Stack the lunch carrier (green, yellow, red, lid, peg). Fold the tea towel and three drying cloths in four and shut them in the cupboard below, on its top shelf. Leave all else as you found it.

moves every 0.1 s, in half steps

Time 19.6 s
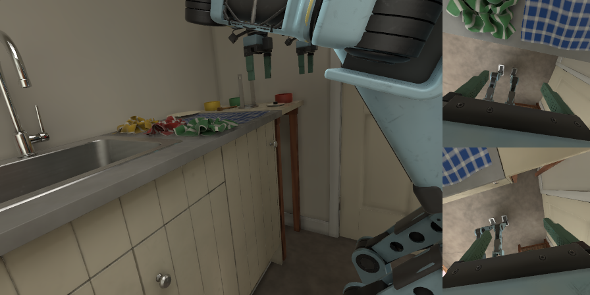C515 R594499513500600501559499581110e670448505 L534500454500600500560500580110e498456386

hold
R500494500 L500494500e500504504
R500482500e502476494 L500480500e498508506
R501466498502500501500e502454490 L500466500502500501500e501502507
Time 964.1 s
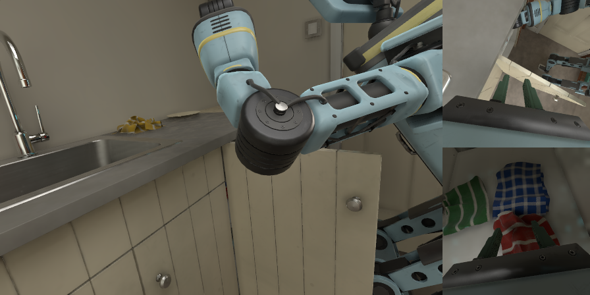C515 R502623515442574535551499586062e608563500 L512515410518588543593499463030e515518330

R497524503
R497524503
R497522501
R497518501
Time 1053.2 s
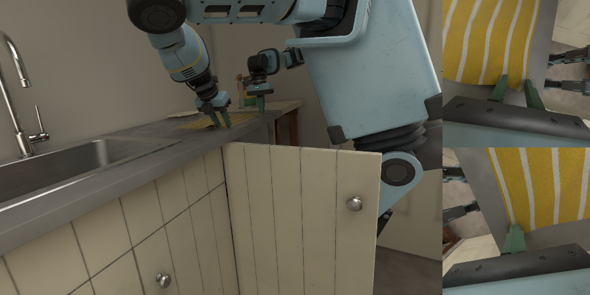C515 R542536516500600500419500559000e597479570 L499537454528587542583500444036e476460360

R501498503 L503500499
R499492502 L500494500
R497486501 L499488502
R495482502 L496482505
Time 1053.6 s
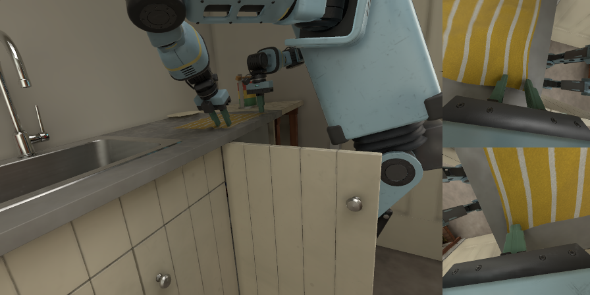C515 R542534516500600500419501559000e597478570 L499535455528587541583500444036e476459360

R489480506500500500513 L492480508497500501500
R476480509497500501500 L484480517491500505500
R464480513497500503527 L476480527485502509503
R454480515494498504500 L469482532485502511500
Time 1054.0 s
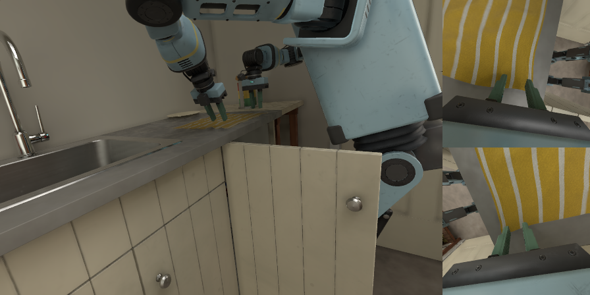C515 R536530518499600498419501559027e596476569 L494530459524591534582500443039e475456365

R451480518494498504514 L465482535483502510500e490468563
R451482518496500505500 L465484537482502512500
R451488518497500503504 L465488537482502512505
R450500520497498503500 L465500535485500511500
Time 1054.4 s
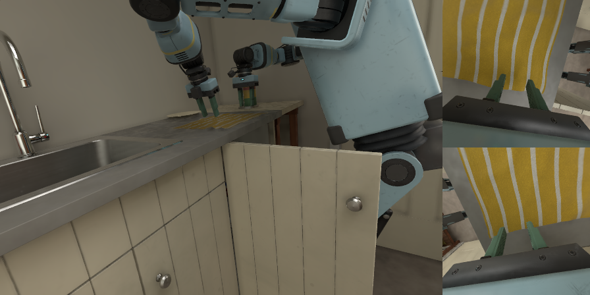C515 R525526522497600494418501558044e592475568 L487528467517596522582499442044e473450380

R449510522497500503504 L463510536486500512504
R454518522497500503500e482502490 L464516534486500512500
R459518519498500504500 L468516530487500510500
R473512512498500504500 L476514520491500505500
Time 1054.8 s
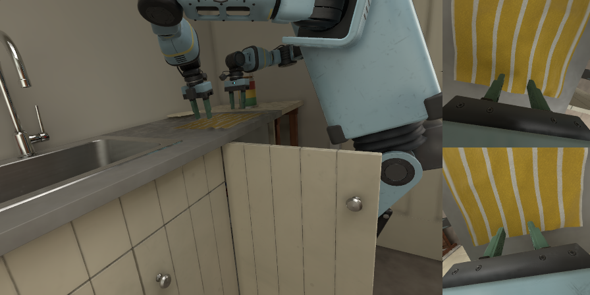C515 R515530526495600492418501557048e587475566 L479531474510599512582499442048e473449393

R487510505 L487510510497500503500
R495502502
hold
R500500500 L500500500
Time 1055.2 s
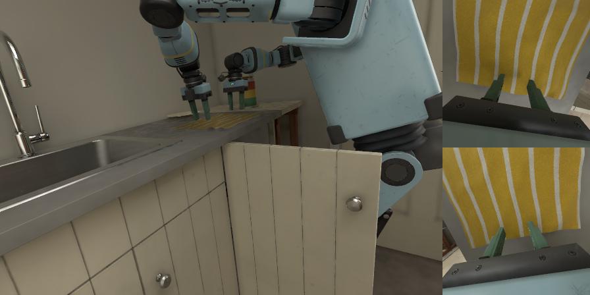C515 R514530527494599491418500557048e587476565 L478531474509599512582499442048e473450395

hold
hold
R500502500 L500502500
R498506499 L501506498
R496512498 L501514498500498500500
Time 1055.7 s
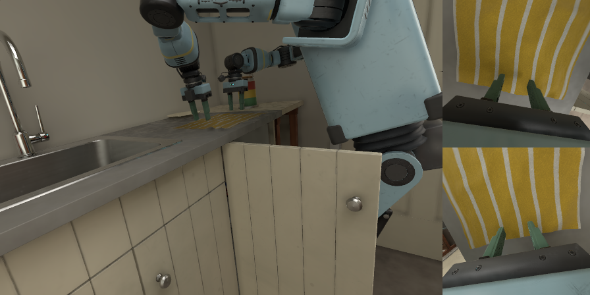C515 R514531527494599491418500558048e587476565 L478532474509599512582500442048e473450395

R496518498500502500500 L499518497
R494520498 L499520497500498500500e499502506
R494518498500502500500 L499518497
R496512498 L501512498
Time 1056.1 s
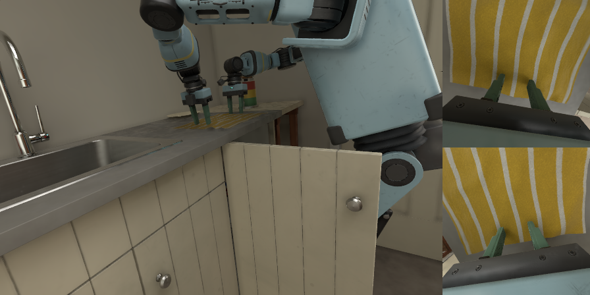C515 R513535526495599491419501559048e586479565 L478536474509599512583499444048e473451396

R498506499 L500508500
R500504500
hold
hold
hold
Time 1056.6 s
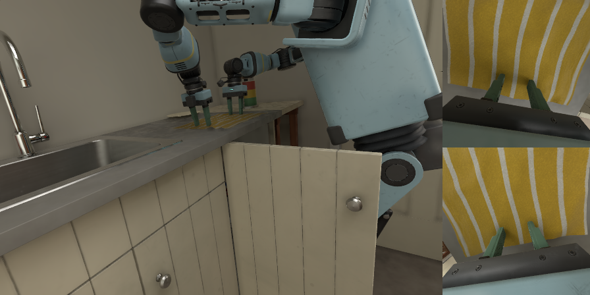C515 R513536526494599491419500559048e585479564 L478537474509599512583500444048e473452396

R500502500 L500502500
R500506500 L500506500
R500508500 L500508500
R500508500 L500508500
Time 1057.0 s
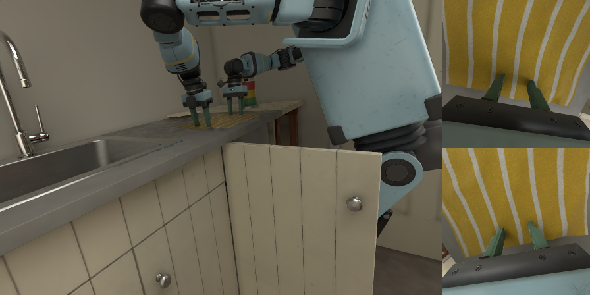C515 R513536526494599492419500559048e585479564 L478538474508599512583500444048e473452396

R501510498 L502510501
hold
hold
L500508500
R500508500
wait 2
L500506500
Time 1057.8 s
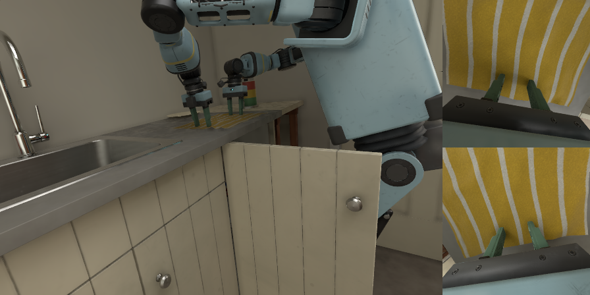C515 R513536526494599492419500559048e585480564 L478538474508599512583500444048e473453396

L500506500498498499500
R500506500498500499491 L500506500498498499490
L500508500500500500490
L500508500500500500490
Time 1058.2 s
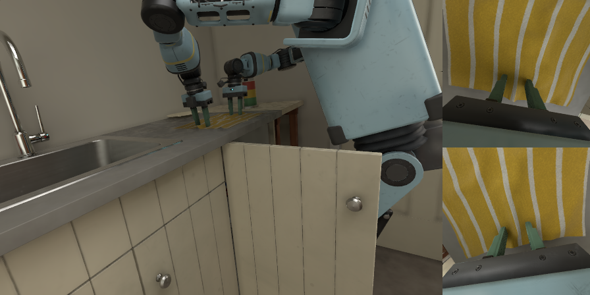C515 R513536526494599492419500559039e585480564 L478538474508599511583500444038e473452397

R501508498500500500503 L501506498499500497504
R501508498500500500496 L501508498499500497497
L500508500500500500500
hold
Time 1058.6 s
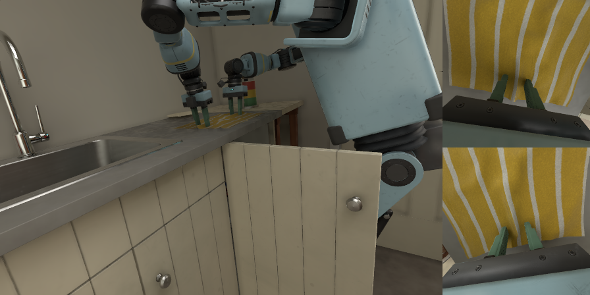C515 R513536526493599492419499559035e586480564 L478538474508599511583500444036e473453397

hold
R500508500498500499492 L501508498498500499492
hold
R500510500
hold
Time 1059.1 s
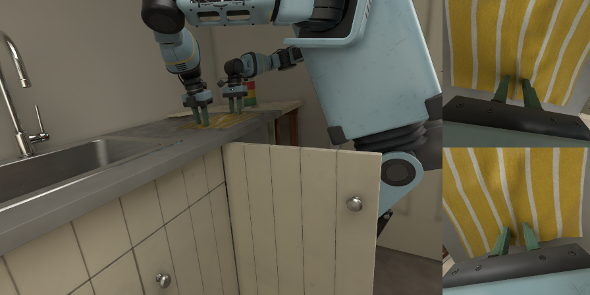C515 R513536526493599491419500559028e586480564 L478538474508599511583499444028e473453397

R500508500501500498495 L500508500501500498494
L500510500
hold
hold
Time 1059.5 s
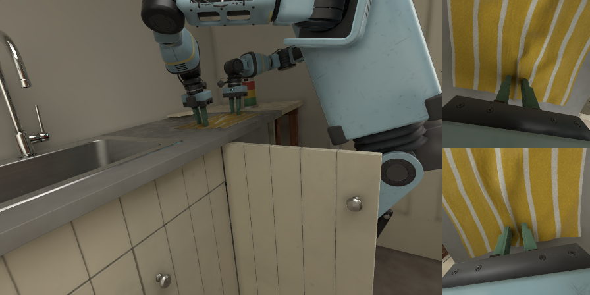C515 R513536526494600492419500559023e585480564 L478538474509599512583499444022e473453396

R500510500498500499493 L501508498498500499494
hold
L500508500
R502508501
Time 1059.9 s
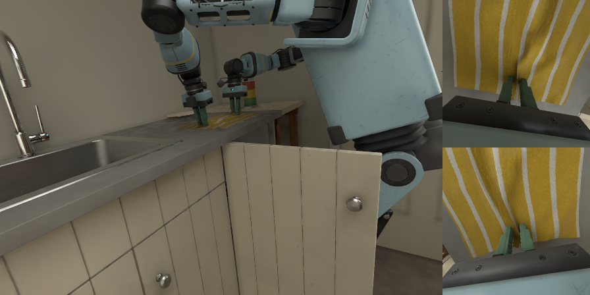C515 R513536526494599492419500559016e585480564 L478538474508599511583499444016e473453397

R502508501500500500494 L500508500500500500494
hold
hold
R500510500
R500510500498500499496 L501508498499500497496
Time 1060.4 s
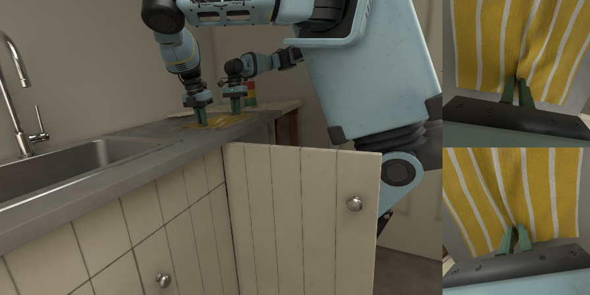C515 R513536526493599492419499559011e586480564 L478538474508599511583500444011e473453397

hold
R500508500 L498510499500500500500
R500508500501500498500
hold
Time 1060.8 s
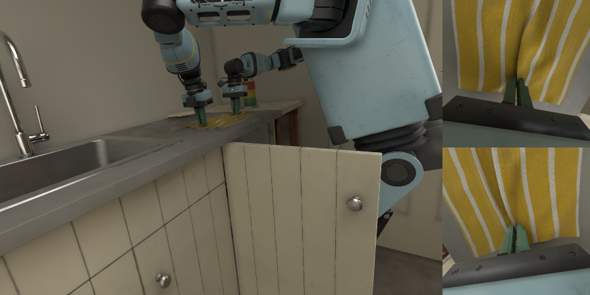C515 R513536526494599492419500559005e585480564 L478538474508599511583499444006e473453397

R502510501500500500495
L501508498
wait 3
R502508501
hold
R500510500
hold
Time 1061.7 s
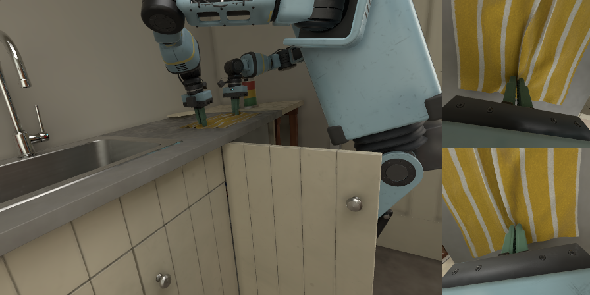C515 R513536526493599492419499559002e586480564 L478538474508599511583500444005e473453396

hold
R502508501 L500510500
hold
hold
R500510500
L499508497
hold
L500508500
hold
R502508501 L500510500
hold
R500510500 L500508500
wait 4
R502508501
hold
R500510500
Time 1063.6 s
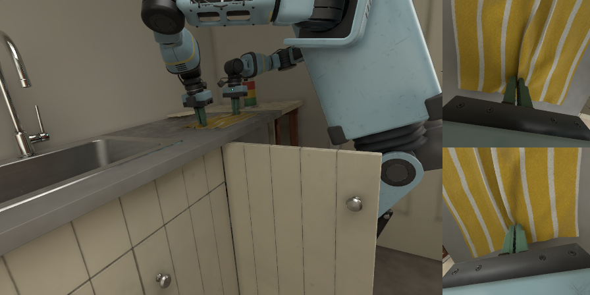C515 R513536526493599492419499559002e586480564 L478538474508599511583499444005e473453397

hold
hold
hold
L500510500
R502508501
L500508500
R500510500
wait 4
R502508501
hold
R500510500
hold
hold
L500510500
hold
R500508500 L500508500
hold
R500510500
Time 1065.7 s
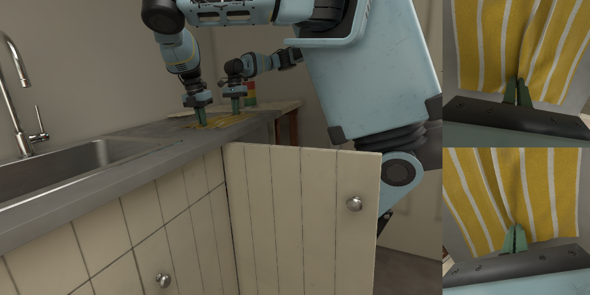C515 R513536526493599492419499559002e585480564 L478538474508599511583499444005e473453397

hold
hold
hold
R502508501
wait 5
R500506500 L500506500
R500504500 L500504500
R500500500 L500500500
R502492501 L500492500
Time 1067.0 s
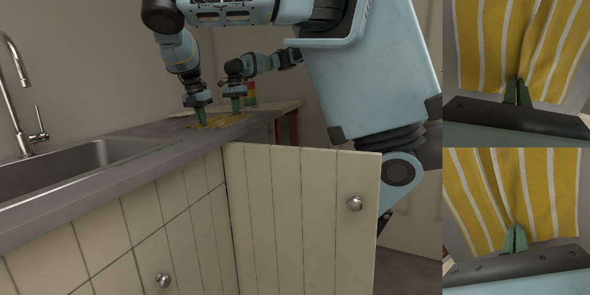C515 R513536526494599492419500559002e586480564 L478538474508599511583499444004e473453396

R502484501499498497500 L500482500500500500495
R500478500 L500476500
R501476498500498500500 L501476498
R501474498500498500500 L500476500
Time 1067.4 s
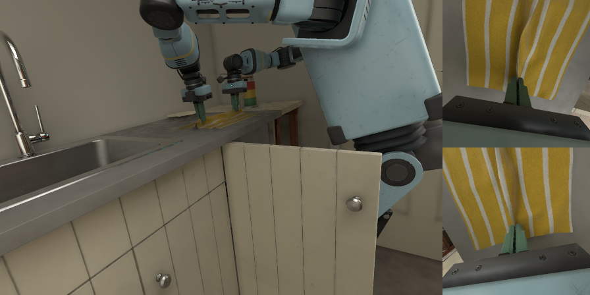C515 R513531526494599491418500558002e585478565 L478532474508599511583499444002e473451395

R500474500500498500500 L500476500
R500474500500498500500 L500474500
R503472499500498500500 L500472500e503482493
R503468499 L501468498e504478495
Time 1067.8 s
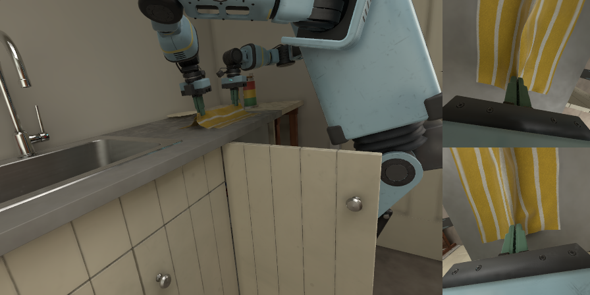C515 R513524526494599491417500556002e585475565 L478526474508599511583499444002e473448394

R503462499 L503464497e504478491
R503462497 L506460496e503482488
R504458495 L506458496e504480486
R504458495 L504458495e505478489
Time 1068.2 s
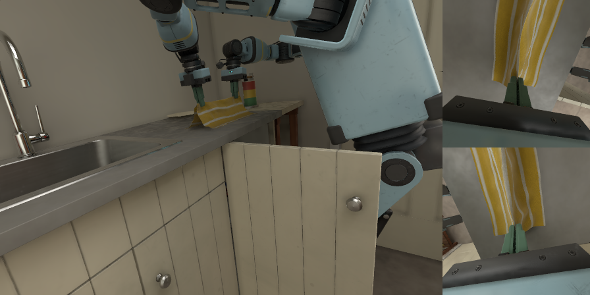C515 R514515525494599491417500556002e585471565 L479517473508599511583499444002e474443392

R504456495 L503458497e505480493
R503456497 L505458498e506478492
R504458495 L506458496
R507462494499500497500 L508460492
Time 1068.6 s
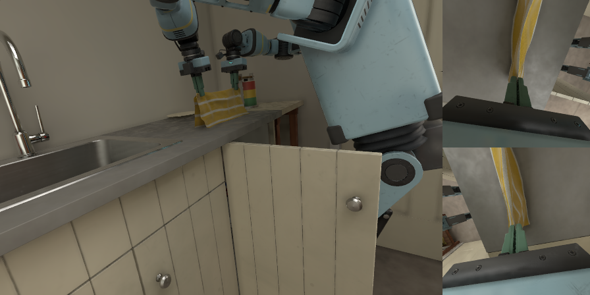C515 R515506524495599491417500556002e585466566 L480508472508599511583499444002e475438390

R511464489 L511464489501500498500
R521472481497500497500 L520472483498500495500
R531480472496500494500 L529480473496502494500
R536484467494500493500e506488502 L534486467496502494500
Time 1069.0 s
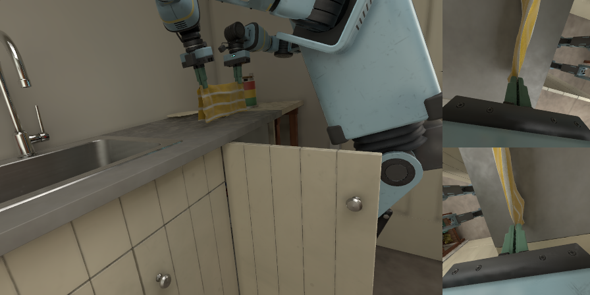C515 R521500520498599489417504556002e585464566 L485502468511599510582496444002e476436386

R537486464494502493500 L537488464494502493500
R540488463495502491500 L539490464493502491500e503488477
R541490461495500491500 L539490464493500491500
R541490461493500491500 L539490464494500493500
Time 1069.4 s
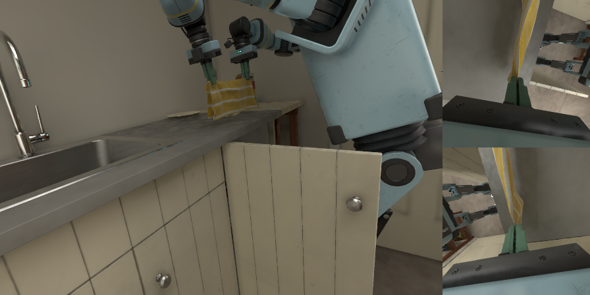C515 R529498512503599486418511556002e586462566 L494499460517598505582489444002e477434381

R542492462493502491500 L540492463494502493500
R542498462495502491500 L540498463495502491500
R542502462495502491500 L540504463493502491500
R541506461493500491500 L540508463493502491500e502502479
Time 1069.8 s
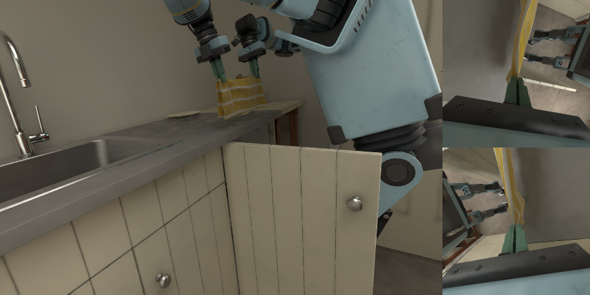C515 R539497503509598481420518557002e586463566 L503499452523597501580482443002e477435376

R542508462492500492500 L540508463493500491500e500502478
R542508462492502492500 L542508463493500491500e502502481
R542510462493502491500e502504501 L542510463493502491500e502504481
R539506464493502491500e496508500 L536508466494502493500
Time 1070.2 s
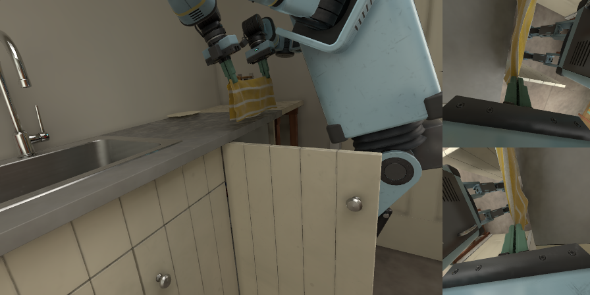C515 R548499495515596477422526557002e587464566 L512501443529596496578474443002e478435372

R535506469495500491500 L532506470494500493500
R525502478496500494500 L522502479
R512500488 L513502490499502497500
R504502495 L506502496
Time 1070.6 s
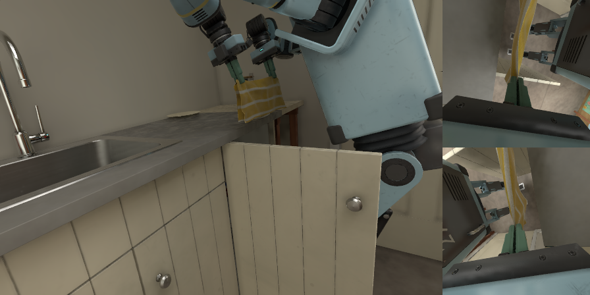C515 R552500491518595474423530556002e586465566 L516502440532595494577471444002e478436369

hold
hold
hold
hold
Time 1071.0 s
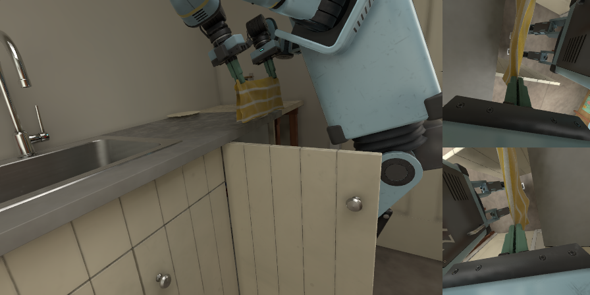C515 R552500491518595474423530556002e586465566 L516502440532595494577471443002e478437369

hold
hold
hold
hold
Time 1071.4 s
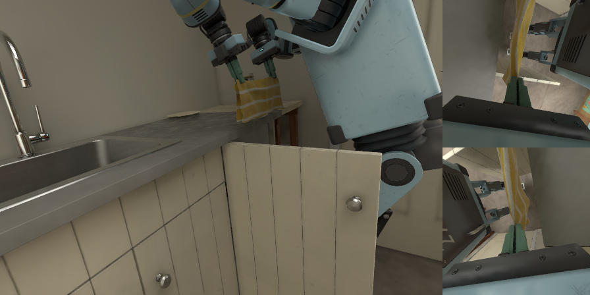C515 R552500491518595474423530556002e586465566 L516502440532595494577471443002e478437369

hold
hold
hold
hold
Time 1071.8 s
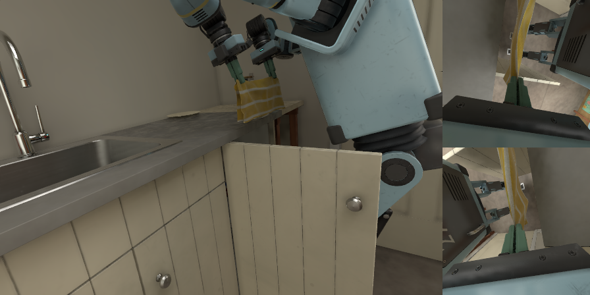C515 R552500491518595474423530556002e586465566 L516502440532595494577471443002e478437369

hold
hold
hold
hold
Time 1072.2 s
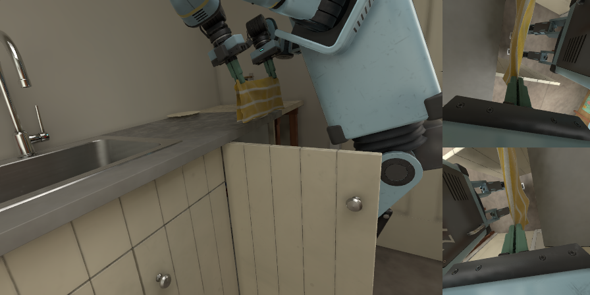C515 R552500491518595474423530556002e586465566 L516502440532595494577471443002e478437369

hold
hold
hold
hold
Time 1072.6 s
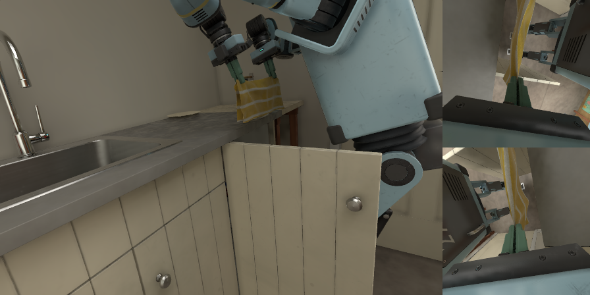C515 R552500491518595474423530556002e586465566 L516502440532595494577471443002e478437369

hold
hold
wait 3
L500502500
R500504500 L500506500
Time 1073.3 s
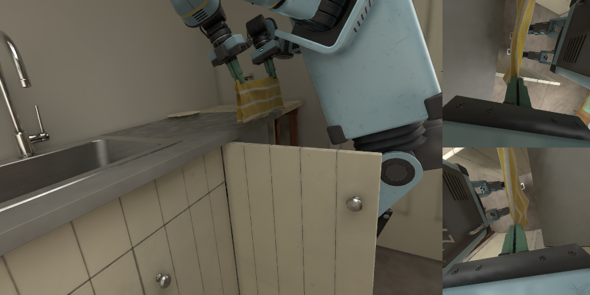C515 R552500491518595474423530556002e586465566 L516502440532595494577471443002e478437369

R500512500 L500510500498500499500
R502524501499500497500 L499522502499500497500
R501536503497500497500 L499536502499500497500e495512511
R499546502497500497500 L499546502497500497500e493514512
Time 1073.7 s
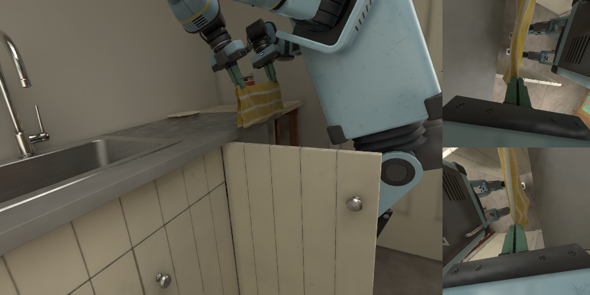C515 R553505491519594473423532556002e587469566 L516507440533594493577469444002e477439371

R499550502497500497500 L499548502497500497500
R498548504497500497500 L498548504497500497500
R495544507497500497500 L495544507497500497500
R489536511497500497500 L487536510497500497500
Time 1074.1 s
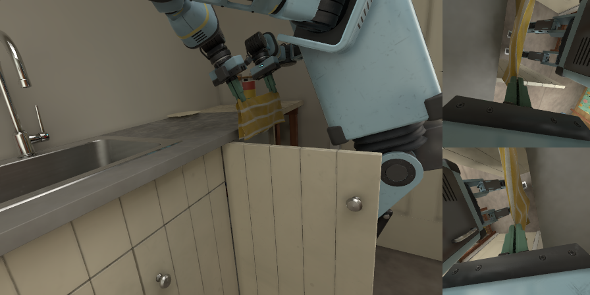C515 R552515492522593471424535555002e588476566 L515517441536593491576465445002e475444374

R483528514497500497500e503508499 L481528514497500497500
R477522518497500497500 L477522518498500495500
R474518519497500497500 L474518519496500494500
R474518519498500495500 L474516519
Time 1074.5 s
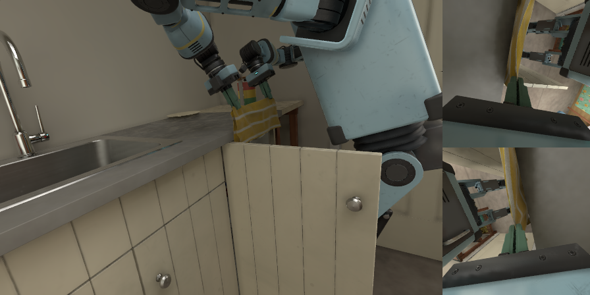C515 R548520495524592469425538554002e588478566 L511522444539591489574462445002e473448378

R474516521498500495500 L474516521497500497500e497508523
R474516521497500497500 L474516521497498497500e498508525
R474516519497500497500 L474516519497500497500e497510523
R474514519 L474514519497500497500e498510521
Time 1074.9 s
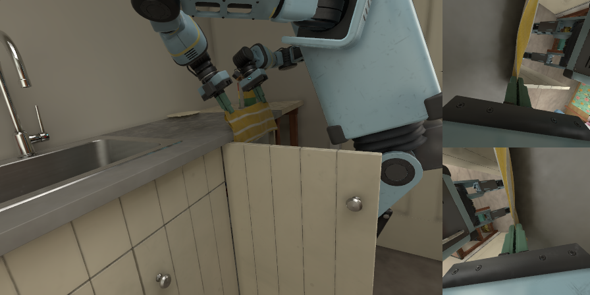C515 R541524500528590467427542553002e587479565 L505526449542590487573458446002e473450383

R472510521498502499500 L474510521
R472508521 L472506521
R474510519 L472510519
R474508521501500498500 L474508521500500500500
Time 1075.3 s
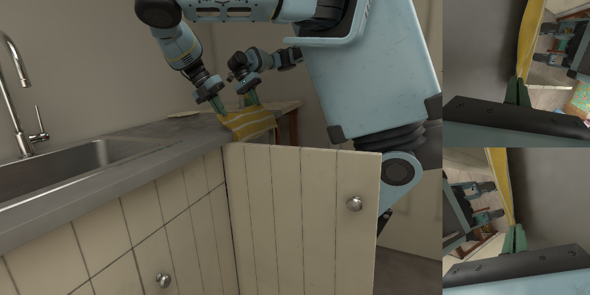C515 R536526504528590466427543553002e585480564 L499528453543589486573457447002e472452388

R474508521 L474506521
R474508521 L474508521
R474508521 L474508521499500497500
R474508521 L474508521e501504524
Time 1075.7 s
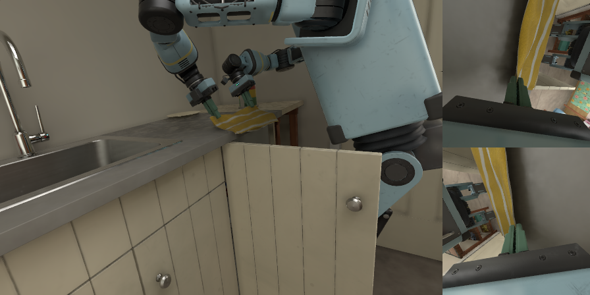C515 R530528509529589466428544553002e582480562 L493530458544589486573456447002e472454393

R472508521 L472506521
R472506521 L472508521
R474504521500500500500 L474506521
R474508519 L474508519
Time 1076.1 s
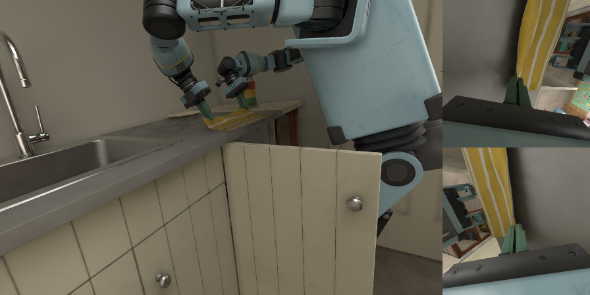C515 R524529513529589466428544553002e579481560 L487531462544589486572456447002e473456398

R474510519 L476508520
R476508520e487494490 L476506520
R476508520e485492489 L477506518
R474506519501500503500 L474506519501500503500
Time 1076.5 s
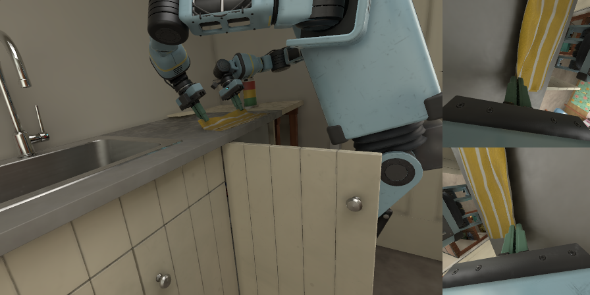C515 R518531518529589466428544553002e576480558 L482533466544589486572456447002e473458403

R477510518 L474510519
R476506520 L474508519
R474506519 L477508518
R474508519 L476506520
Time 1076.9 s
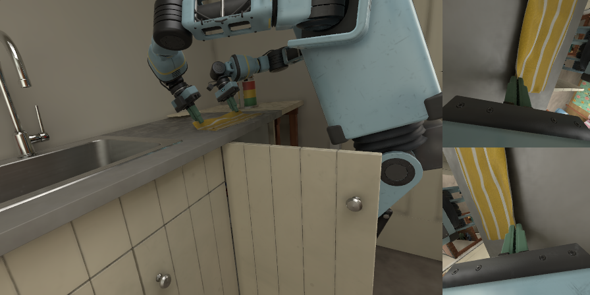C515 R513533522529589466427544553002e572480555 L476535471543589486573456447002e474461408

R476508520502500501500 L476506520
R478506517 L478506517502500501500e507506525
R480506516 L481506514e506502522
R487504510 L486504512
